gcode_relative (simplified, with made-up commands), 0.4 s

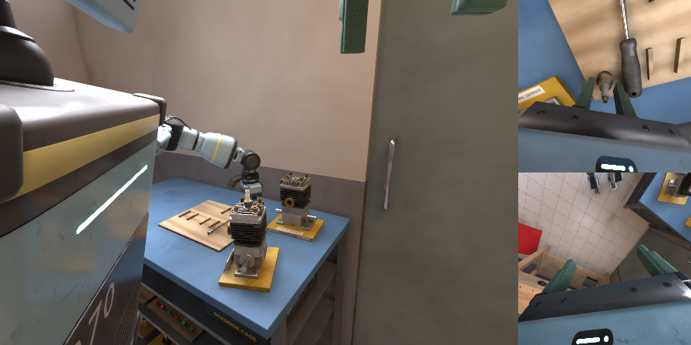R 358 -75 533, 0 0 -100, 0 100 0, 110. L 317 662 49, -1 1 -100, -28 96 1, 34. Base. Camera 236 -255 489, 12 95 -30, 99 -14 -4

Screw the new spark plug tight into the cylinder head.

T2 G91 G1 X-0.5 Y-0.2 Z-3.7
